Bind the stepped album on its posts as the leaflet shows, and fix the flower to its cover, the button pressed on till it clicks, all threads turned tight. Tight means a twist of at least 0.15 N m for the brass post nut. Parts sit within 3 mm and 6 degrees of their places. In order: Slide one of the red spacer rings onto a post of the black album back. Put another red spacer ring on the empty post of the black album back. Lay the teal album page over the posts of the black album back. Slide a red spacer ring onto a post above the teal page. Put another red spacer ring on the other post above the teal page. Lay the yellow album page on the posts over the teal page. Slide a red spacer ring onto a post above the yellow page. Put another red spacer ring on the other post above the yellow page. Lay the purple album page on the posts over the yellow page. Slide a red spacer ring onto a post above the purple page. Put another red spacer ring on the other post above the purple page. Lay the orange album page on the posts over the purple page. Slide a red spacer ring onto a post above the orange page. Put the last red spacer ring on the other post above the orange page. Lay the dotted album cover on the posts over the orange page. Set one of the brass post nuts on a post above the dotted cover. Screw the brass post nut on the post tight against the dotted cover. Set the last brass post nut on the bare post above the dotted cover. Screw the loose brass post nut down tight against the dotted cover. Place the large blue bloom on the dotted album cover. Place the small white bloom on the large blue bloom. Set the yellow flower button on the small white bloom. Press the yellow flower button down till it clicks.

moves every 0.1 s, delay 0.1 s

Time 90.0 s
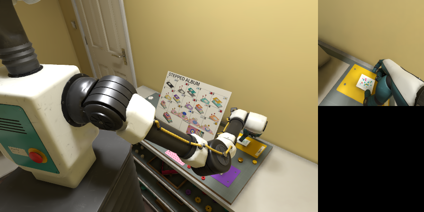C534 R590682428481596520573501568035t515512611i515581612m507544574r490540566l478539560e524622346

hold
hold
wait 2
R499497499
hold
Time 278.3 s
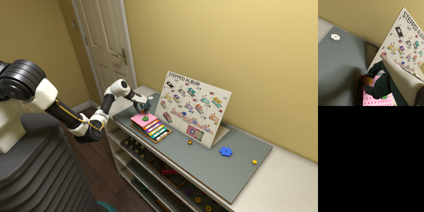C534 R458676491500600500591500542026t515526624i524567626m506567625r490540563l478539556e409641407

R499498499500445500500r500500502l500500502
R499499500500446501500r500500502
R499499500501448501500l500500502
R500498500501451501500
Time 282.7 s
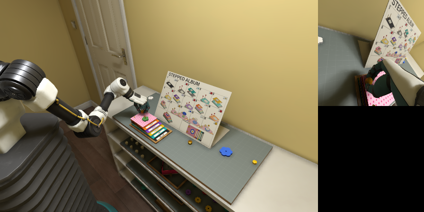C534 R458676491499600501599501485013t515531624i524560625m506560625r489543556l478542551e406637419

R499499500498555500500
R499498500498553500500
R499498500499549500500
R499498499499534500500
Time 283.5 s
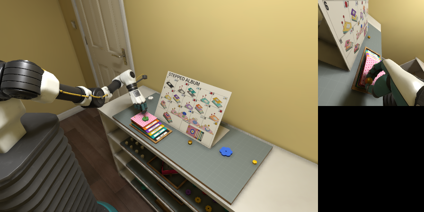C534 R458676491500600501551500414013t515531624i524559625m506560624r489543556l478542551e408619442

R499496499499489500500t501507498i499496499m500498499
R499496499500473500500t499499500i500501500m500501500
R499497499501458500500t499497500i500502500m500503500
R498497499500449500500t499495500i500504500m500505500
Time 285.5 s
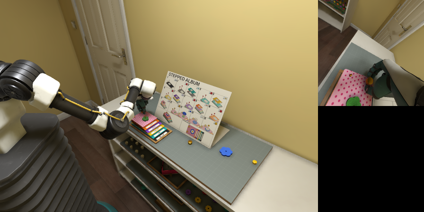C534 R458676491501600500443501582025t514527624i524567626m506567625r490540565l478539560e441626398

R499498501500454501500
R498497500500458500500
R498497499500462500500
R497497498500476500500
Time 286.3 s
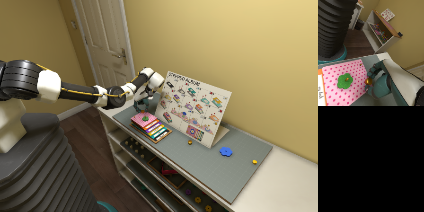C534 R458676491500600500401500517025t514527624i524567626m506567625r490540566l478539560e435613429

R498498499
Rt501505500i500493499m500496500
hold
R498498498501501500500t500505500i500494500m500496500
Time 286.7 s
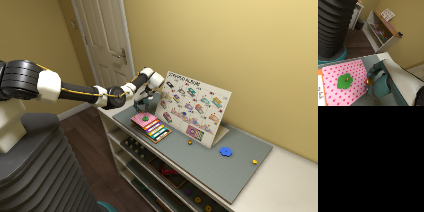C534 R458676491500600500402500517018t515529624i524562625m506564625r490540566l478539560e435613429

R498498498501502500500t500499500i500496500m500496500
Ri500501500m500496501
R499498499500501500500m500498501
R499498499500504499500t501510498i499496499m500499499r500500499l501500499
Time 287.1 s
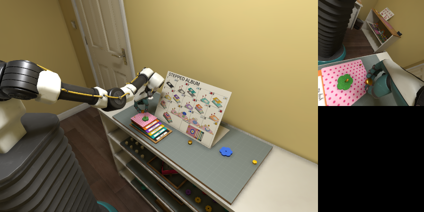C534 R458676491500600500402500519018t515528625i524560625m506561626r490540566l478539560e436615428

R500499499500517499500t501515496i499492498m500496497r500500497l501500497
R500499498500532500500t501510498i499494499m500497498
R499498498500540500500t501511497i499494498m500496498r500500497l501500497
R499498498500545500500t502512497i498493498m499494498r500500497l501500497
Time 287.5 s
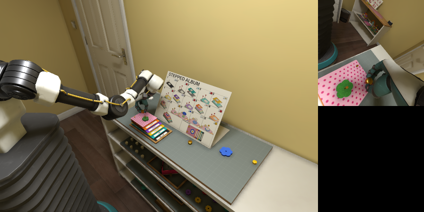C534 R458676491501600500412501548014t514531624i524559626m506561625r490540563l479539557e438619419

R498499499501547500500t503514496i498492497m499493497
R498499499501548500500t504516495i498491497m499492496r500500497l500500498
R498498499501546500500t504518494m500492496r500501497l500500498
R498498499501546500500i498491497l500500498
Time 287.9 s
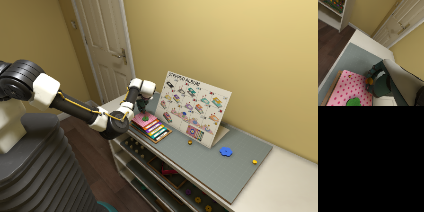C534 R458676491500600499460501592013t513532624i524559625m505561625r490540560l479539554e441626398

R499498500500547500500m500493497r500501498l500501498
R499498500500548500500i498490496r500501498
R499498500500549499500
R499499500500552499500
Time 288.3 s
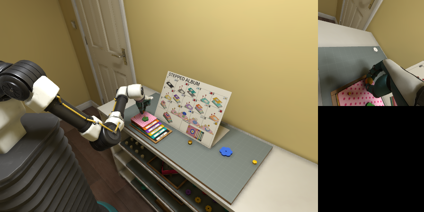C534 R458676491499600500526501597013t514532624i524559625m506561625r490541557l479540552e432634391

R499498501499554499500t504517495r500501499l500501499
R499498500499556499500
R499498500499556499500
R499498500499556499500r499502499
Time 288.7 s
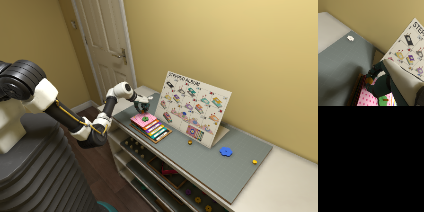C534 R458677491499600500586501552013t514532624i524559625m506561625r490542556l478541551e415641400

R499498500499556499500
R499498500499556499500
R499498500499556499500
R499498500499555500500
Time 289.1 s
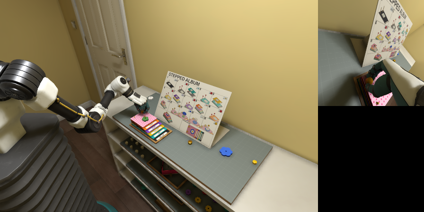C534 R458677491499600501597501475013t514532624i524559625m506560624r490543556l478541551e405637419

R499498500499552500500
R499498500499549500500
R498497499499533500500
R498497499499515501500
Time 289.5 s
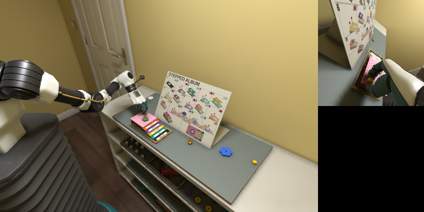C534 R458677491500600501557500418012t514532624i524559625m505561624r490543556l478541551e407622438

Rt505515495m500495498
Rt504512497i498492498m501497500
R498497498500500500500
Rm500496499
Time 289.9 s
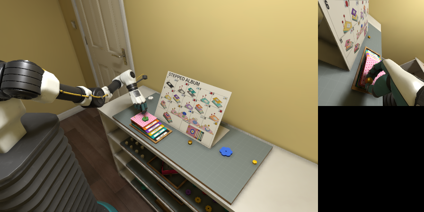C534 R458677491500600500552500414014t515531624i524559625m506561625r490543556l478541551e408619442

Rt503513496
hold
Rt502514496
R499498499i499491497
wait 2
R500497499500496500500t501508498i498495498m500498499
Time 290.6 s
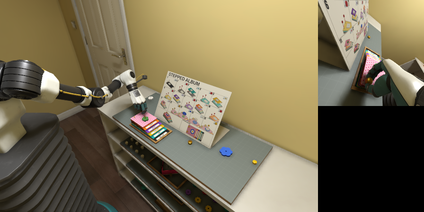C534 R458677491500600500552500414013t515532624i524559626m506561625r490543556l478541551e408618442

R500496499500490500500t500501500i499499500m500499500
R500496499500474500500t500498500i500502500m500502500
R499497499501458500500t500497500i500504500m500504500
R498498498501449500500t499495500i500507500m500506500r500499501l500499501
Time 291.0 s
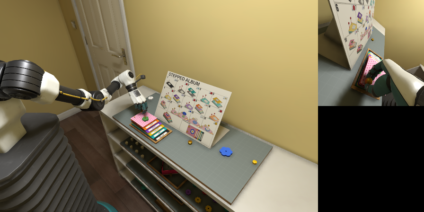C534 R458676491499600500566500425016t515530625i524560626m506561625r490543556l478541551e407623437

R498498498500446499500i500506500r500499502l501498503
R499498499500445499500t500499500r500498506l501498505
R499499500500445500500m501501500r500499504l501499503
R500498500500446500500r500499507l500500502
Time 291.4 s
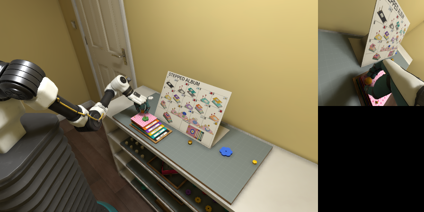C534 R458676491500600500600500491027t515525625i524567626m506567625r490542558l478539554e406637418

R500498499501446500500l500500502
R499498499501446500500r500499504
R499498499500445500500
R499498500500446501500l501500502
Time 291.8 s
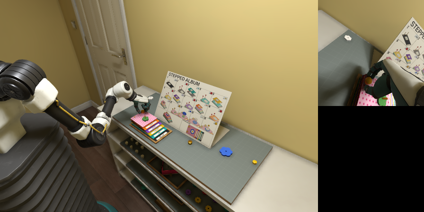C534 R458676491500600500577500564026t515526625i524568626m507567625r490540565l478539557e415641399

R499499500500448501500
R499499500500450501500
R499498500500453501500l500500501
R500497501500455501500
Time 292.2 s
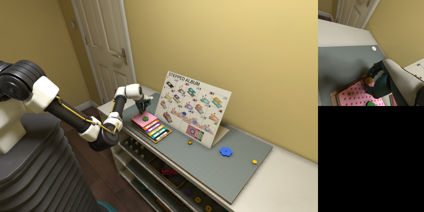C534 R458676491501600499512501599026t515526625i524568626m507567625r490540566l479539559e432634391

R500498500500455501500
R500498500500455502500
R500498500500453501500
R500498500500452501500
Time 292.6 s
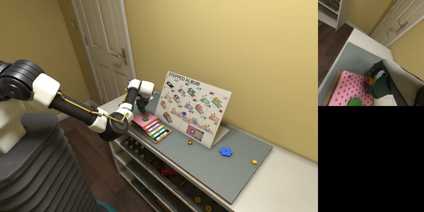C534 R458676491501600500450501587026t515526625i524568626m507567625r490540566l478539559e441626398

R499498500500454501500
R498497500500458500500
R498497500500463500500
R498497499499476500500
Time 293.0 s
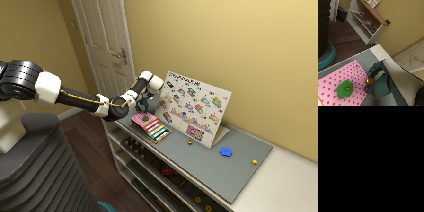C534 R458676491500600501408500538026t515526625i524568626m507567625r490540566l478539559e438619419

R498497498499490500500
R499498497
hold
hold
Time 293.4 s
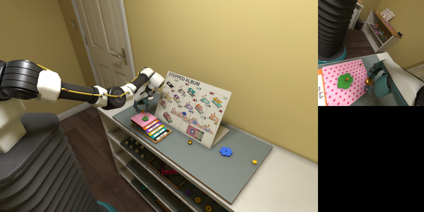C534 R458676491500600500402500518026t515526625i524568626m507567625r490540566l478539559e435614429

Rt500506500i500494500m500495500
hold
R498498499500501500500t500506500i500493500m500494500
R498498499500502500500t500501500i500493500m500494500
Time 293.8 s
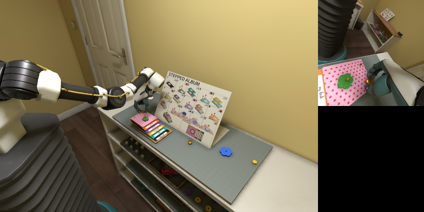C534 R458676491500600500402500518019t515530625i524563626m507564626r490540566l478539559e435614429

Ri500493499m500497499
R499498498500504499500t500507498i499497499
R500498498500517499500t501515496i498496498m499496498r500501498l501500498
R500499499501532499500t501518495i498495498m499494498r500500497
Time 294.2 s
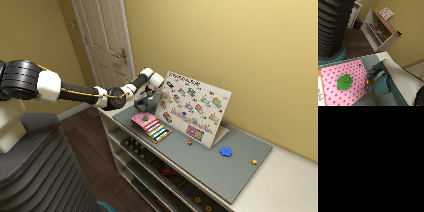C534 R458676491500600500402500521015t515529625i525559626m507561626r490540566l478539559e436615428

R500498498501540500500t502517495i498493497m499493497r500500497l501501497
R499498498501544500500t502517495i498491497m500492497r500500497
R498498499500547500500t503518494i498490497m500491496r500500497l501500498
R498498500500547500500t503519494i498490497m500490496r500500497l500500498
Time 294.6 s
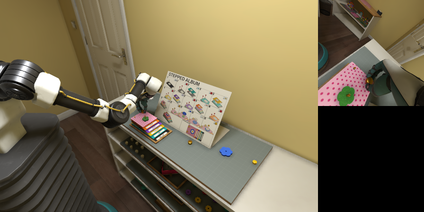C534 R458677491501600499426501567013t514533625i524560626m506561625r490540562l479540556e440623407

R498498500501547500500t504519493r500500497l500500498
R498498500501546500500l500500498
R498498500501546500500m500491496r500501497l500501498
R499498500500548500500
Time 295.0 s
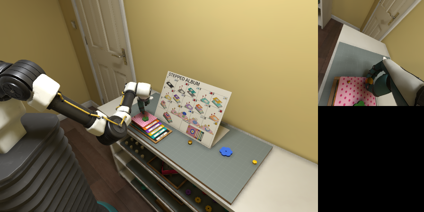C534 R458676491500600500483500599012t514533624i524559626m506561625r490540559l479540554e438630392

R500498500500550499500
R500499500499552499500i498490496r500501499l500501499
R499498501499554499500
R499498500499555499500
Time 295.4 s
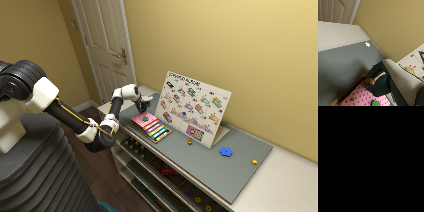C534 R458677491499600501551500586012t514533624i524559626m506561625r490541557l478541552e423639393

R499498500499557499500r500501499
R499498500499556499500
R499498500498556500500
R499498500498555500500
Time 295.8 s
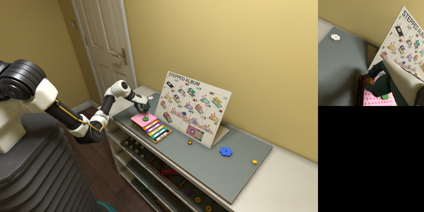C534 R458677491499600501599500514012t514533624i524559625m506561625r490542556l478542551e407639414

R499498500498556500500
R498498499499555500500
R498498499499553500500
R498498499499548500500
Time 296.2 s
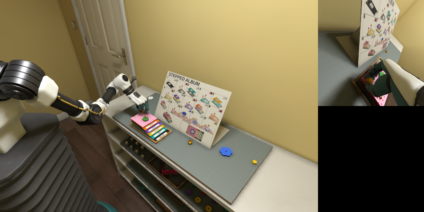C534 R458677491500600501580501440012t514532624i524559625m506561625r490542556l478542551e406626434

R498497498499533500500
R498497498499514500500
hold
hold
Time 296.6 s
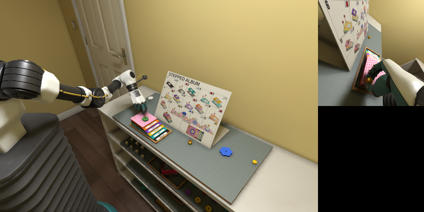C534 R458677491500600500552500414012t514532624i524559625m506561625r490542556l478542551e408618442

hold
hold
R499497499501496500500t502512497i499494498m500495498
R499496499501490500500t500502500i500499500m500499500
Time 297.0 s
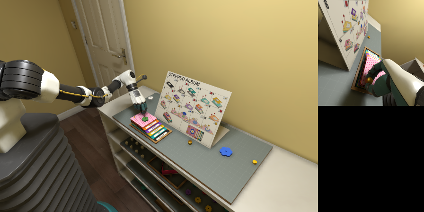C534 R458677491500600500552500415012t515532624i524559625m506561625r490542556l478542551e408619441

R499496499500474500500t500498500i500502500m500502500
R499496500500458500500t499497500i500504500m500504500
R499497499500448500500t499495499i500507499m500506499r500499501l500499501
R499498498501446500500i499506500m500506500r500497503l500498504
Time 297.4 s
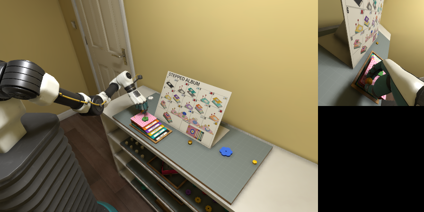C534 R458676491499600500584500445019t515529625i524562625m506564625r490542556l478542551e405631428

R499498498500446500500t500498500m500503500r500499506l500499503
R499499499500445500500t501500500r500499505l501498503
R500498500501446500500m500499500l501499504
R499498500501446500500r500500502l501499504
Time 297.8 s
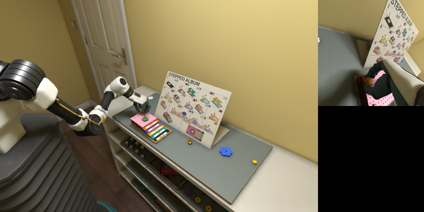C534 R458676491499600499599501510027t514526624i523567625m506568625r490540561l478540555e407639413

R499498500500445500500r500500502l500501503
R499499499500446500500r500500502l500500502
R499499499501447500500r500500502
R499498500501447501500r500500502
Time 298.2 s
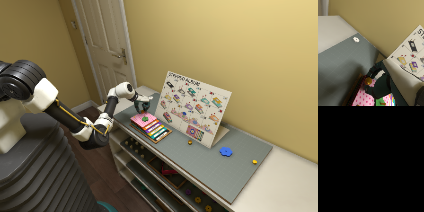C534 R458676491500600499563501577026t515527624i523568626m506567625r490540564l479539559e419640396

R499498500500449501500
R500498500500453501500
R500498500500455501500
R500498500500455501500
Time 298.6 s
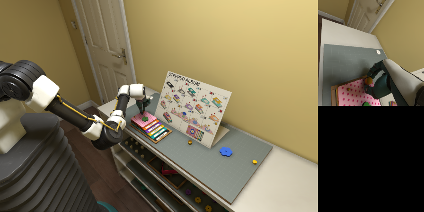C534 R458676491501600500496501600026t515527624i523568626m506567625r490540566l479539560e436632391

R499498501500454501500
R500498500499453501500
R500498500499452501500
R499497500500454501500
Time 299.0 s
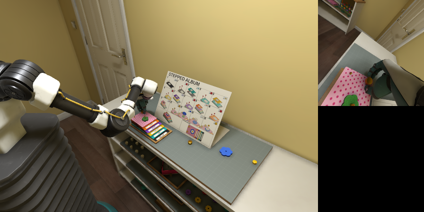C534 R458676491501600499436501577026t515527624i523568626m506567625r490540566l479539560e441625403

R498497500500457500500
R498498499500462500500
R497497499500476500500
R498497498500490500500
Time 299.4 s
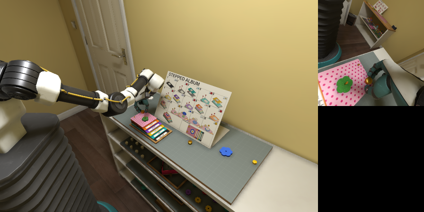C534 R458676491500600500403500526026t515527624i523568626m506567625r490540566l479539560e436616425

hold
R499498498
hold
Rt500504500i500495500m500495500
